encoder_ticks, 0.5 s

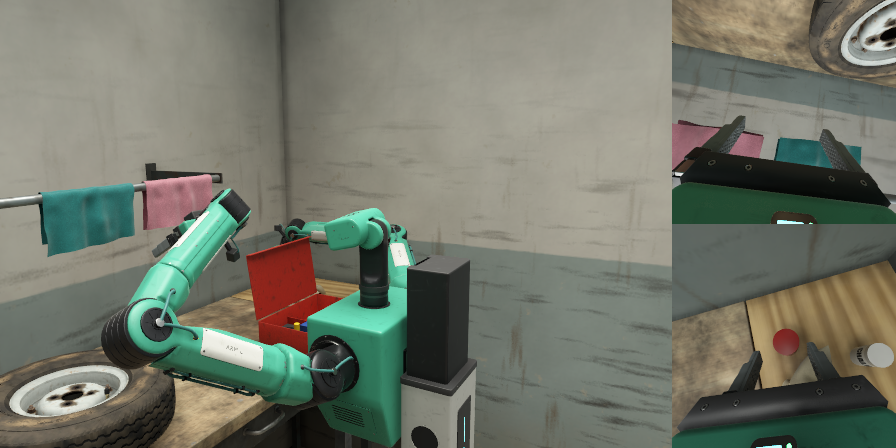R joints 125 54 -120 79 -86 63 29, 750 -467 116, 55 -5 -83, -9 -100 0, 66. L joints 151 59 -91 122 -90 90 -117, 456 261 384, 87 0 -50, -1 100 -1, 110. Torso joints 450. Base. Camera -547 1106 656, 53 -83 -17, -84 -54 -2
3470,2665,683,2947,1067,2764,2374,66,3768,2714,1018,3431,1029,3073,722,110,450,0,0,2048

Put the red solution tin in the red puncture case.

3424,2657,684,2927,1060,2724,2366,63,3768,2714,1018,3431,1029,3073,722,110,450,0,0,2048
